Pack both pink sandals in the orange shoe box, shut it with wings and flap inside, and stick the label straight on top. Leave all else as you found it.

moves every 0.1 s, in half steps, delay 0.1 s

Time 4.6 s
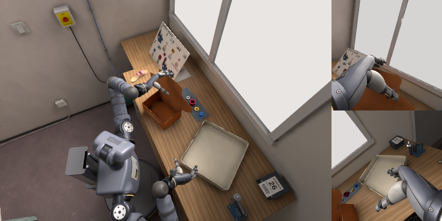C560 R518752315514551585592524470096t515488623i521606624m504606625r487607622l472604602e505759213 L497716421589545501481539410096t515512623i521394624m504394625r487393622l472396602e406749449

hold
R500498500 L500498500
R500492500e500492500 L500492500e500492500
R500484500e500482500 L500482500e500484500
R500476500e500476500 L500474500e502476501
R500468500e500468500 L498468499e500468500
R500460500e500462500 L500462500e498460499
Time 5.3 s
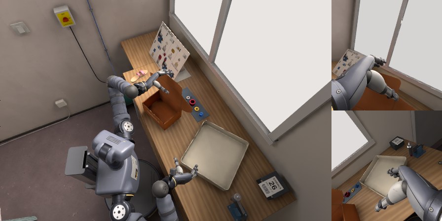C560 R518748315514551585592524470096t515488623i521606624m504606625r487607622l472604602e505753213 L498711421589545500481539410096t515512623i521394624m504394625r487393622l472396602e406744449

R498454499e500458500 L501456498e497454497
R498454499e501458503 L500454500e493452496
R500456500e501458503 L500456500e496456499
R500458500e500458500 L498456499e500458500
R500460500e498460499 L500458500e502460501
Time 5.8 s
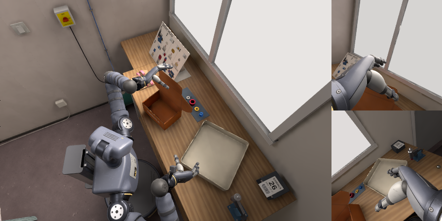C560 R518736315514551585592524470096t515488623i521606624m504606625r487607622l472604602e505742214 L497699421589545501481539410096t515512623i521394624m504394625r487393622l472396602e405731448

R500462500e500462500 L500462500e502462501
R500458500e500458500 L501460498e500458500
R500456500e500456500 L500456500e500456500
R500456500e500456500 L500456500e500456500
R500456500e500456500 L500456500e500458500
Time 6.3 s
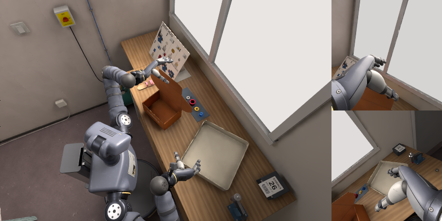C560 R518724315514551585592524470096t515488623i521606624m504606625r487607622l472604602e505730214 L498688421589545501481539410096t515512623i521394624m504394625r487393622l472396602e405720448

R500458500e500460500 L500458500e500460500
R500462500e500462500 L498462499e500462500
R500464500e501462498 L500462500e501462503
R498460499e499458497 L500458500e504460501
R500460500e500460500 L500460500e502460501
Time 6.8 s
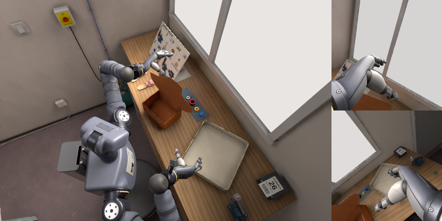C560 R518713315514551585592524470096t515488623i521606624m504606625r487607622l472604602e505719214 L498676421589545501481539410096t515512623i521394624m504394625r487393622l472396602e405708448

R501458498e500460500 L500460500e500458500
R500456500e500456500 L500456500e500456500
R500456500e500456500 L499456497e500456500
R500456500e500458500 L499458497e500458500
R500458500e500460500 L500458500e500460500
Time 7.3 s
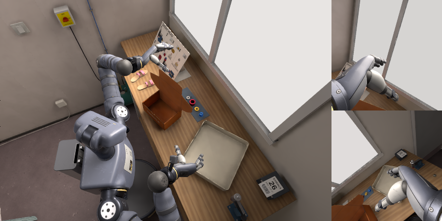C560 R518701315514551585592524470096t515488623i521606624m504606625r487607622l472604602e505707214 L497664421589545501481539410096t515512623i521394624m504394625r487393622l472396602e405697448

R500460500e500460500 L500460500e498460499
R500462500e500460500 L500462500e500462500
R498464499e500462500 L500462500e502464501
R498462499e500464500 L500462500e500462500
R500460500e500460500 L500460500e498460499
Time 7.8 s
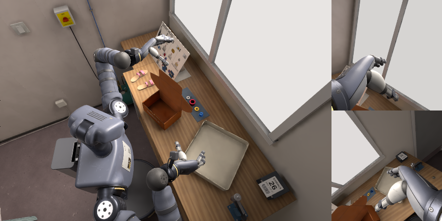C560 R518690315514551585592524470096t515488623i521606624m504606625r487607622l472604602e505696214 L497654421589545500481539410096t515512623i521394624m504394625r487393622l472396602e405686448

R500460500e500460500 L500460500e500460500
R501460498e500460500 L500460500e502462501
R500464500e500462500 L500462500e503464503
R500470500e499466497 L500470500e506470506
R500478500e499474497 L500478500e507480504
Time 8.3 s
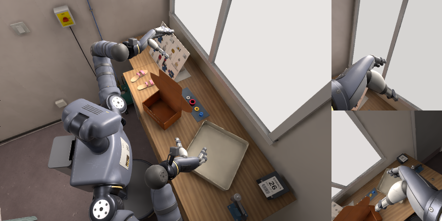C560 R518679315514551585592524470096t515488623i521606624m504606625r487607622l472604602e505685213 L498643421589545500481539410096t515512623i521394624m504394625r487393622l472396602e405676449

R500486500e499484497 L500486500e504486501
Le502494501
hold
hold
hold
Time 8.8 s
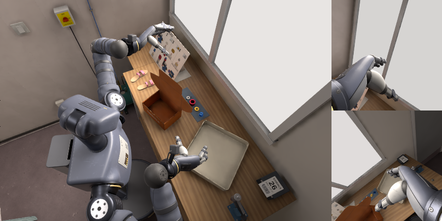C560 R518677315514551585592524470096t515488623i521606624m504606625r487607622l472604602e505683213 L498641421589545501481539410096t515512623i521394624m504394625r487393622l472396602e406674449

hold
B499500505
R500498500 B498500514
B496500526
L495498503 B494500537
R497498503 B492500546
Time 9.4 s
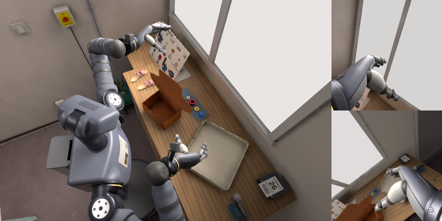C560 R517677321509551586594525475096t515488623i521606624m504606625r487607622l472604602e510683220 L491641425589545505486539409096t515512623i521394624m504394625r487393622l472396602e395674448

B491500555
B490499562
L498500499 B489499568
B489499572
R497500501 B488499575
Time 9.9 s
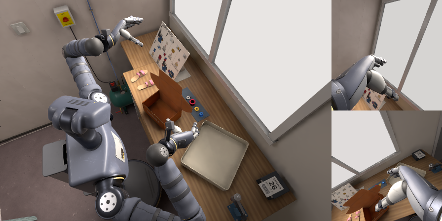C560 R507677343489551585597524498096t515488623i521606624m504606625r487607622l472604602e525683244 L458641438586545526507539408096t515512623i521394624m504394625r487393622l472396602e358675438

L498498499 B487499578
R498498499 B487499578
B488499576
B488499573
B489499568
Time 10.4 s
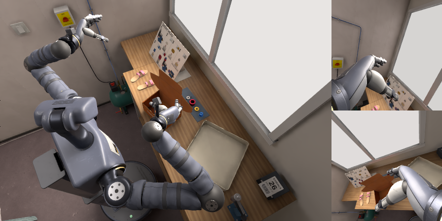C560 R488677367465551579593524526096t515488623i521606624m504606625r487607622l472604602e534683278 L412641444575545549533539414096t515512623i521394624m504394625r487393622l472396602e318675415

B490499562
B491499555
B493499547
R503500499 L503500499 B494499537
B496499526
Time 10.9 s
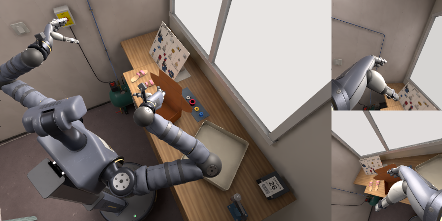C560 R470677381449551569586524545096t515488623i521606624m504606625r487607622l472604602e534683301 L380640439562545564551539423096t515512623i521394624m504394625r487393622l472396602e295675392

B497500516
R505500497 L506500502
hold
hold
hold
